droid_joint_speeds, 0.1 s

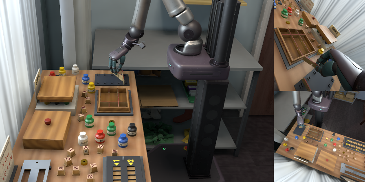R joints 18 37 -12 131 -73 -42 21, 411 -62 893, 6 3 -100, 86 50 7, 0, tips 15 41 124, 23 54 125, 6 54 125, -10 42 56, -22 42 51. Torso joints 736. Base. Camera 465 1538 1693, -9 -86 -50, -100 8 5

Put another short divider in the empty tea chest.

[-0.15, 0.07, 0.14, -0.17, -0.45, -0.08, 0.08, 1.00, 0.000, 0.000, 0.000, 0.000, 0.000, 0.000, 0.000, 0.000, 0.000, 0.000, 0.000, 0.000, 0.000, 0.000, 0.000, 0.000, 0.000, 0.000, 0.00]
